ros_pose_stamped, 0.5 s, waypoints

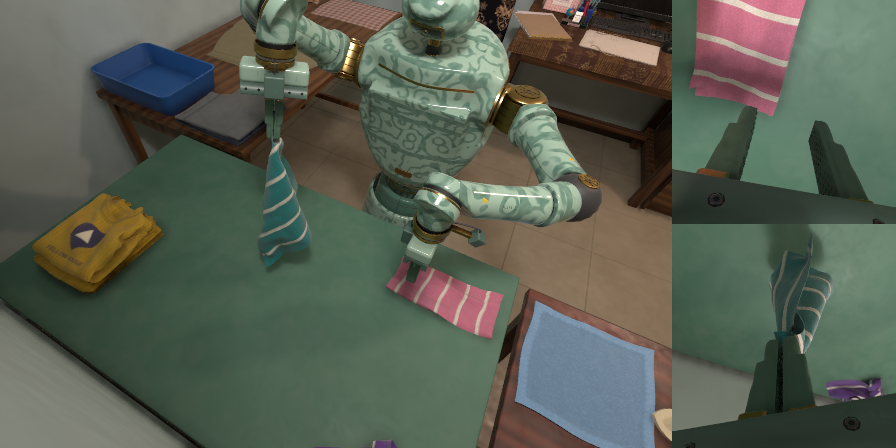R 611 -147 1133, 19 -1 -98, -55 83 -11, 2. L 592 180 902, 0 0 -100, 100 0 0, 44. Base. Camera 1053 218 1541, -57 -29 -77, -49 87 3
right_pose: {position: {x: 0.6107, y: -0.1466, z: 1.1326}, orientation: {x: -0.290, y: 0.952, z: -0.032, w: 0.091}}
right_gripper: {position: 0.0019}
left_pose: {position: {x: 0.5924, y: 0.1795, z: 0.9016}, orientation: {x: 0.706, y: 0.708, z: 0.003, w: 0.000}}
left_gripper: {position: 0.0439}
base: {forward: 0.0000, left: 0.0000, turn_left: 0.000}

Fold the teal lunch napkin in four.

right_pose: {position: {x: 0.6115, y: -0.1385, z: 1.1024}, orientation: {x: -0.245, y: 0.966, z: -0.024, w: 0.086}}
right_gripper: {position: 0.0055}
left_pose: {position: {x: 0.5924, y: 0.1796, z: 0.9017}, orientation: {x: 0.706, y: 0.708, z: 0.003, w: 0.000}}
base: {forward: 0.0000, left: 0.0002, turn_left: 0.000}
